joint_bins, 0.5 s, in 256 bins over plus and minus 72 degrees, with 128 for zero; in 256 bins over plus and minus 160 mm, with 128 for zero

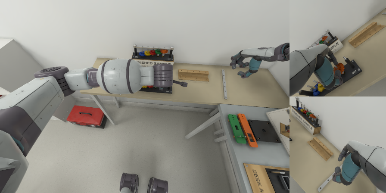R joints 119 78 -99 110 78 -47 18, 700 -412 159, -1 1 -100, 95 32 0, 14, tips 24 34 133, 26 82 135, 8 54 92. L joints 87 30 -80 121 21 -94 80, 646 -27 58, 11 4 -99, -99 1 -11, 12, tips 24 -35 133, 26 -78 136, 9 -56 79. Torso joints 436. Base. Camera 205 10 577, 53 8 -84, 15 -99 0

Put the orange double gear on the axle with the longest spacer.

115 116 130 94 191 126 27 22 128 129 128 128 126 128 129 128 128 131 128 130 130 131 125 127 45 128 132 128 127 122 127 128 128 134 127 128 128 128
